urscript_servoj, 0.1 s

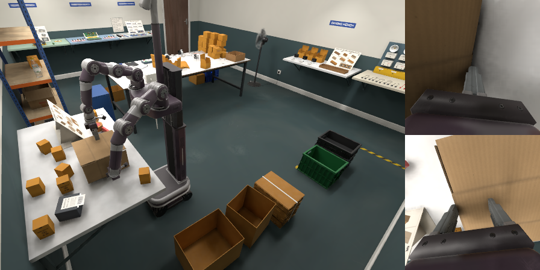R joints -13 66 -9 107 7 15 8, 454 -85 949, 1 3 -100, 1 100 3, 70. L joints 19 106 -1 55 -127 -52 115, 458 180 776, -1 -67 -75, 0 75 -67, 0. Torso joints 879. Base. Camera 598 1332 1854, -51 -63 -59, -79 61 3
servoj([-0.2355, 1.1546, -0.1579, 1.8729, 0.1194, 0.2594, 0.1313]) # right
rq_move(65) # right
servoj([0.3323, 1.8513, -0.0230, 0.9591, -2.2187, -0.9002, 2.0095]) # left
rq_move(255) # left
set_torso([0.879])
set_base([0.000, 0.000, 0.0000])

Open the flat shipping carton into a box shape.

servoj([-0.3136, 1.2026, -0.1559, 1.8132, 0.0027, 0.2729, 0.3233]) # right
rq_move(66) # right
servoj([0.3808, 1.8607, -0.0239, 0.9473, -2.2303, -0.9671, 1.9833]) # left
set_base([0.000, 0.000, -0.0003])
